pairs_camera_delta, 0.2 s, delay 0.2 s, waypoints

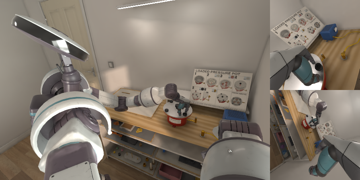R 387 247 535, 54 77 34, 11 -47 88, 34, tips 21 21 153, 21 96 155, 9 54 93. L 375 175 1042, 9 88 46, -85 31 -43, 27, tips 21 -28 153, 21 -97 156, 8 -54 92. Base. Camera 1640, -10 -88 -46

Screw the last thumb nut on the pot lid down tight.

R: position x=-1 y=-1 z=+0 rotation rx=+0.1 ry=+0.0 rz=-0.1 thumb thumb_x=+0 thumb_y=+0 thumb_z=+0 index index_x=+0 index_y=+0 index_z=+0 middle middle_x=+0 middle_y=+0 middle_z=-1 | L: position x=+11 y=+4 z=-10 rotation rx=-0.1 ry=+0.5 rz=-0.4 grip=-4 thumb thumb_x=+0 thumb_y=+1 thumb_z=+0 index index_x=+1 index_y=+8 index_z=-1 middle middle_x=+0 middle_y=+0 middle_z=+0 | base forward=-1 left=-1 turn_left=+0.0
